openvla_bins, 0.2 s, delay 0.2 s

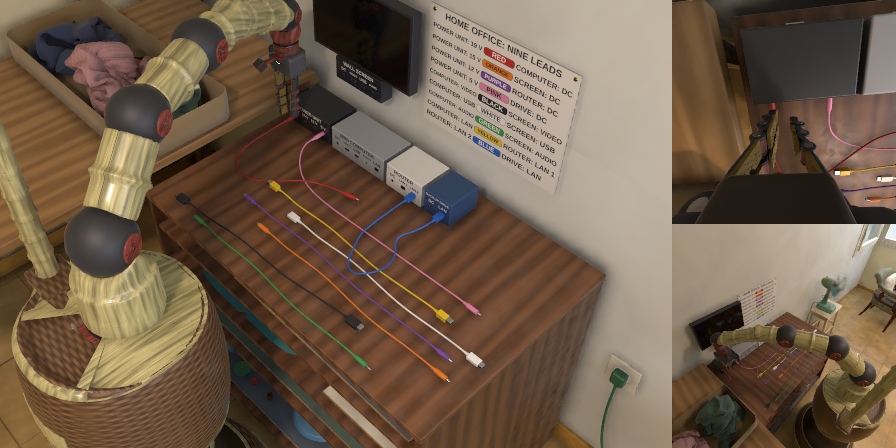R -118 -306 2105, 2 70 71, 64 54 -55, 19. Base. Camera 2063, -2 -70 -71

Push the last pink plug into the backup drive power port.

148 150 106 129 142 142 86 128 128 128
